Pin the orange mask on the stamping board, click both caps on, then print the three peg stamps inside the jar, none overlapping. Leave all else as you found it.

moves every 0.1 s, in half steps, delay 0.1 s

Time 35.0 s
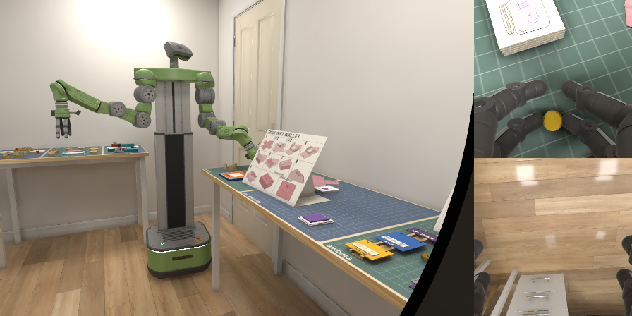C509 R262536657500600500538500407126t518426647i518574647m482574647r482426647e316500705 L542582659557582504507500400014t518515646i518486646m482483646r482517646e469528725

L502494503t500501501i500498501m500500501r500499500
L501474502m500499501r500500501
L497450502
L477438506500506500500i500496501
L454438507500514500500r500499500
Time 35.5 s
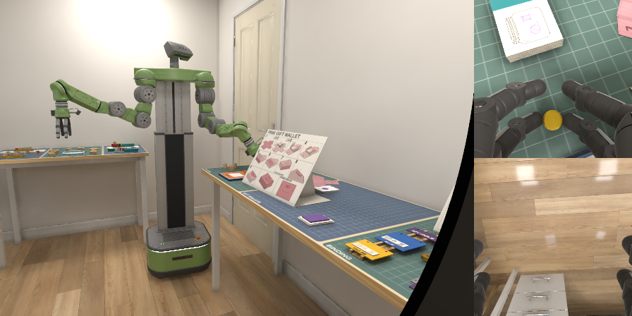C509 R262536657500600500538500407126t518426647i518574647m482574647r482426647e316500705 L541575659557582503506500400014t518516647i518485646m482483647r482517647e469526725

L432460510500520500500m500501499
L420482510500526500500
L425498510500526500500
Re499502498 L438506508500522500500r500498499e468506538
L460520505501512502500
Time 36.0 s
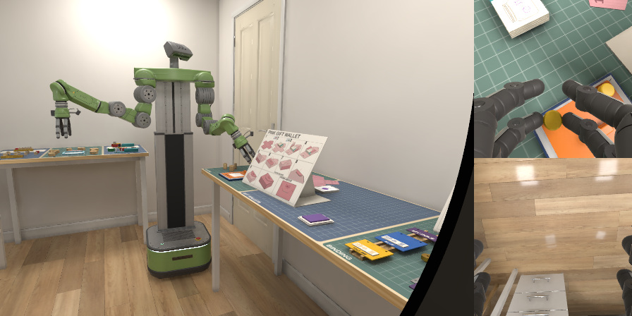C509 R262536657500600500538500407126t518426647i518574647m482574647r482426647e316500705 L522568661557582491485499401016t518516647i518484647m482483647r482517647e459528736

L482528502501504502500
L495522503
L499508503
Lm500502499
hold
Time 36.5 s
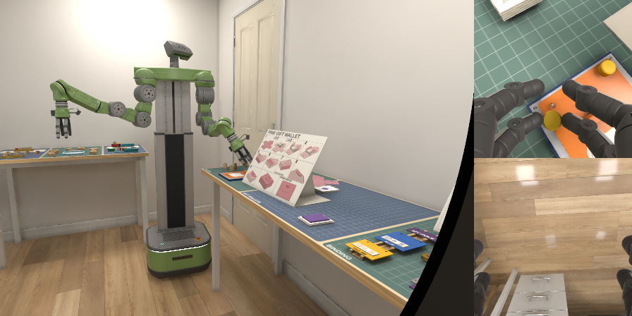C509 R262536657500600500538500407126t518426647i518574647m482574647r482426647e316500705 L518572661556582489482500402016t518516647i518484647m482483647r482516647e456529740

L504498502
L516502499m500502500r500498499
L527508497
L523512499
L511512502
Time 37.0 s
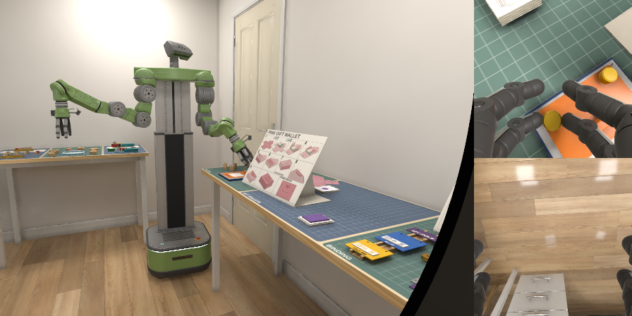C509 R262536657500600500538500407126t518426647i518574647m482574647r482426647e316500705 L521573660556582490482500402016t518516647i518484647m482483647r482516646e458529738

L504506502
Lm500503500
hold
Lm500503499
Lr500498500
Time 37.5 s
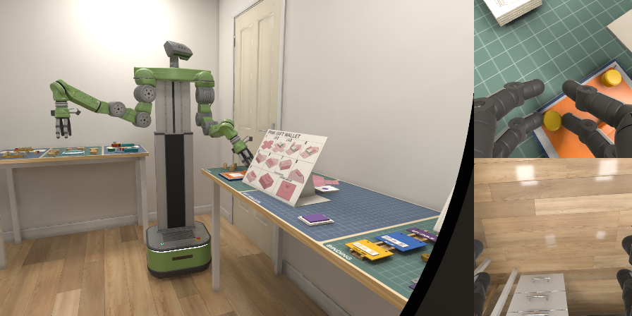C509 R262536657500600500538500407126t518426647i518574647m482574647r482426647e316500705 L522575660556582489482500402016t518516647i518484647m482483647r482517646e458530738

hold
L501502502
L501506502
L502508503r500497499
L502510503
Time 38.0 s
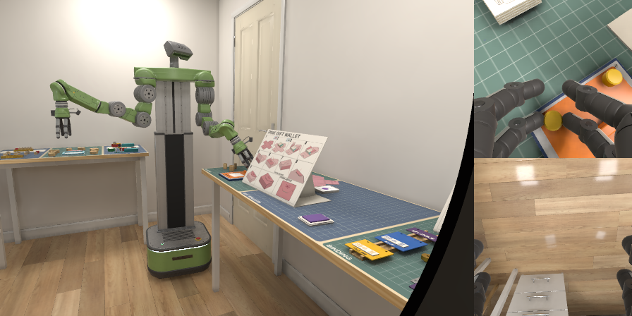C509 R262536657500600500538500407126t518426647i518574647m482574647r482426647e316500705 L522576660556582490482500402016t518516647i518484647m482484647r482517647e458530738

L501510502
L501510502r500497499
L499508503m500502499
hold
Lr500497499
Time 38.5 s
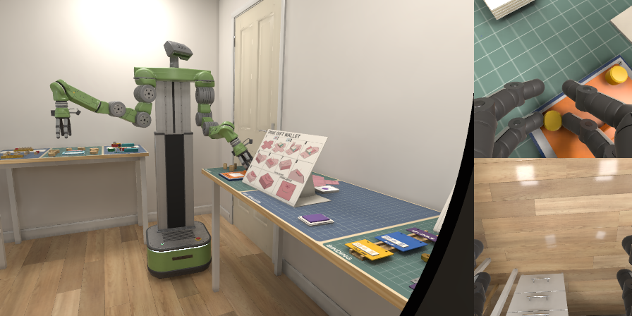C509 R262536657500600500538500407126t518426647i518574647m482574647r482426647e316500705 L522578660556582489482500402016t518516647i518484647m482484647r482517647e458531738

hold
hold
Lt500506500i500494500m500496499r500503499
Lt500510500i500490500m500490499r500509499
Lt500509500m500489499r500510499
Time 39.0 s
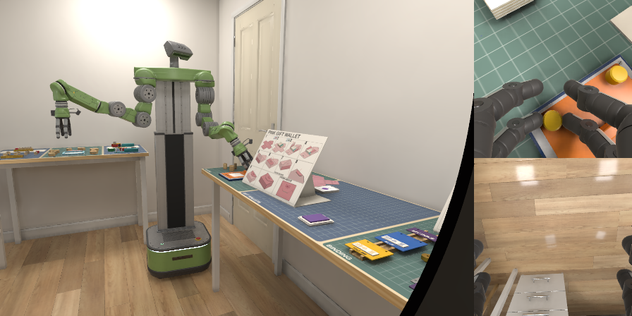C509 R262536657500600500538500407126t518426647i518574647m482574647r482426647e316500705 L522578660556582489482500402022t518519647i518481647m482482646r482518646e458531738

Lm500493501r500507501
Lm500498501r500503501
hold
hold
L502488503
L502476503
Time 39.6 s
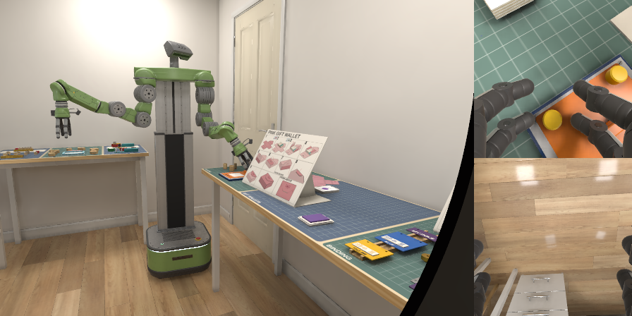C509 R262536657500600500538500407126t518426647i518574647m482574647r482426647e316500705 L522578660556582490481500402036t518526647i518474647m482474647r482526647e458531738

L502474511
L504478517
L505488526
L507496529
L507506524
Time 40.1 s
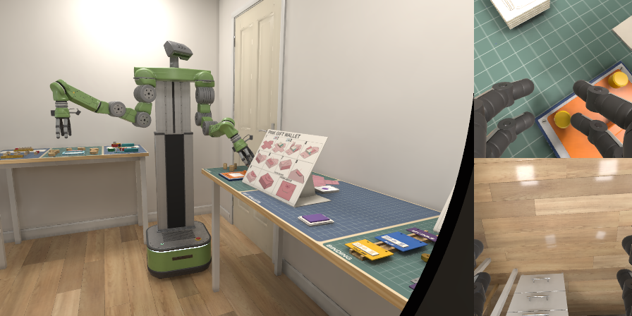C509 R262536657500600500538500407126t518426647i518574647m482574647r482426647e316500705 L523573664556582489481500402036t518526647i518474647m482474647r482526647e457530741

L504510517
L501512509
L502514503
L501518502
L501526504
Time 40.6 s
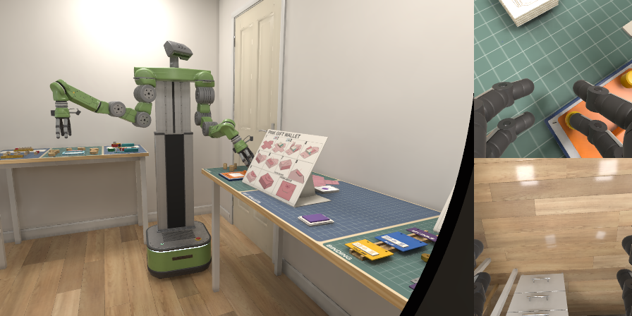C509 R262536657500600500538500407126t518426647i518574647m482574647r482426647e316500705 L523575666556582489481499402036t518526647i518474647m482474647r482525646e457531743

L501534504
L500540507r500503502
L500540507
Lr500505504
Lr500506505
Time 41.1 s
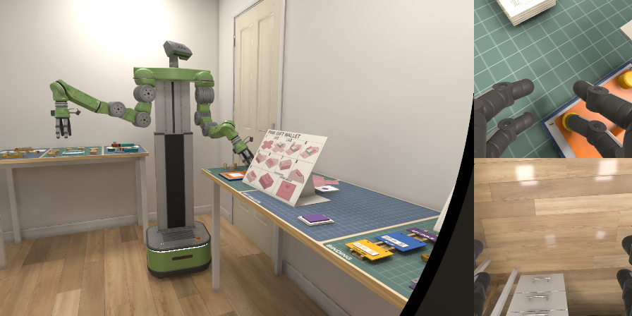C509 R262536657500600500538500407126t518426647i518574647m482574647r482426647e316500705 L524576666557581487481497402036t518526647i518474647m482474647r482523643e457532743

Lr500507506
L499534510r500508506
L499522510r500509506
L501510509r500510505
L501496502r500509504
L499486496
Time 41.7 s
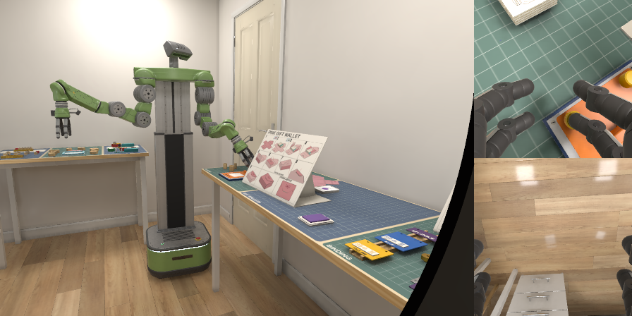C509 R262536657500600500538500407126t518426647i518574647m482574647r482426647e316500705 L523575666556582487481498402036t518526647i518474647m482474647r482525647e457532744

L498486482
L494492473r500497498
L494506477r500495497
L497520485r500495497
L500524493
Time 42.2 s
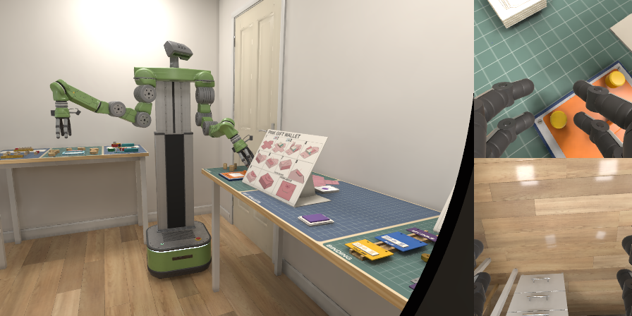C509 R262536657500600500538500407126t518426647i518574647m482574647r482426647e316500705 L522574661556582490482500402036t518526647i518474647m482474647r482529648e458530739

L500522500
L501514502
hold
hold
L501500504
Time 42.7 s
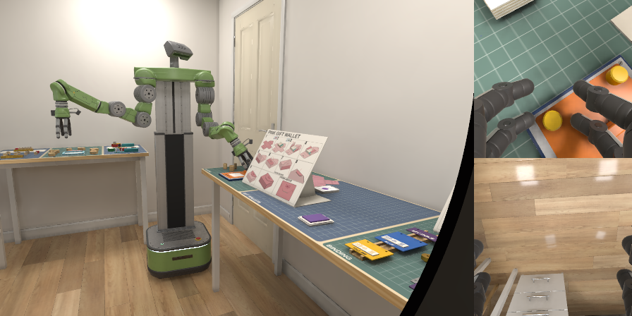C509 R262536657500600500538500407126t518426647i518574647m482574647r482426647e316500705 L522578660556582490482500402036t518526647i518474647m482474647r482526646e458532738

Lt500497500i500503500m500503500r500498500
Lt500494500i500505500m500505500r500492500
Li500505500m500505500r500495500
Lt500494500i500505500m500505500r500495500
Lt500495500i500505500m500505500r500495500
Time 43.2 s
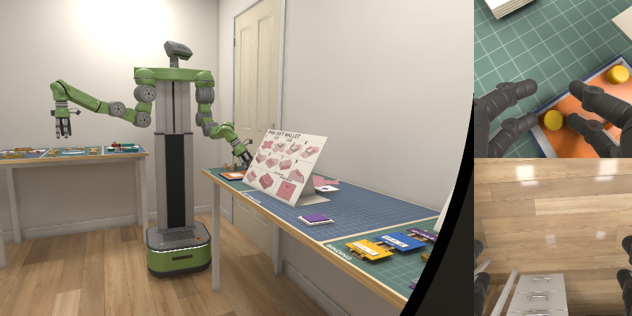C509 R262536657500600500538500407126t518426647i518574647m482574647r482426647e316500705 L522579660556582489482500402027t518521647i518478647m482478647r482521646e458532738

Lt500497499i500503499m500503499r500497499
Lt500490496i500514495m500514495r500486495
Lt500498499i500503499m500502499r500497499
Lt500494498i500508497m500509497r500490497
L501496502t500505502i500495503m500499502r500500501
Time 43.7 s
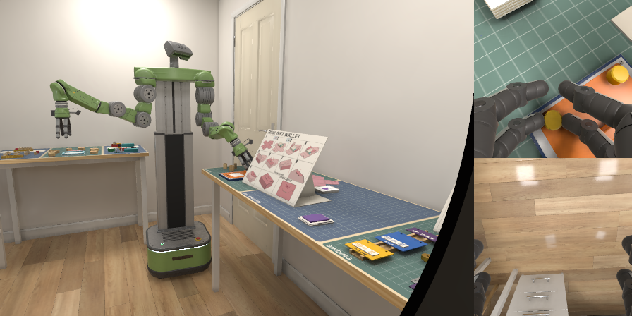C509 R262536657500600500538500407126t518426647i518574647m482574647r482426647e316500705 L522579660556582489482500402007t518512644i518489644m482484645r482517646e458532738

L501494502
L501492502r500500501
L502492503
L502492503
L499490503
